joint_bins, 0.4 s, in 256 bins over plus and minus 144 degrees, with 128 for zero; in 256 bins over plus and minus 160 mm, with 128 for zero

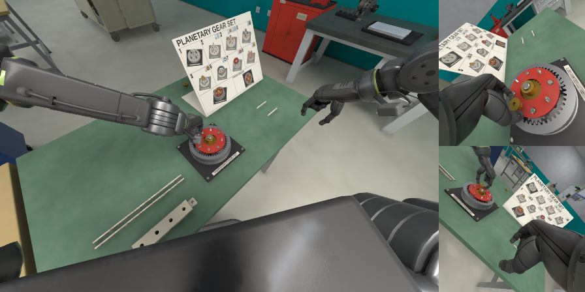R joints 124 106 -103 133 101 -74 -6, 352 -341 182, 1 0 -100, 82 58 1, 25, tips 12 13 105, 12 66 106, 5 36 62, -9 33 55, -18 33 50. L joints 119 23 -125 125 56 -45 87, 430 -6 82, -1 1 -100, -83 56 1, 17, tips 13 -19 104, 13 -59 105, 6 -37 59, -8 -34 52, -19 -34 47. Torso joints 649. Base. Head -13 57. Camera 121 -16 485, 53 -12 -84, -22 -98 0

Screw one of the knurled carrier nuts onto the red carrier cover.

128 128 128 128 128 128 128 80 128 128 128 128 128 128 128 128 128 128 128 128 128 128 128 128 118 130 124 139 110 155 29 128 124 128 128 133 128 128 128 129 128 129 130 129 129 130 128 128 128 128 128 128
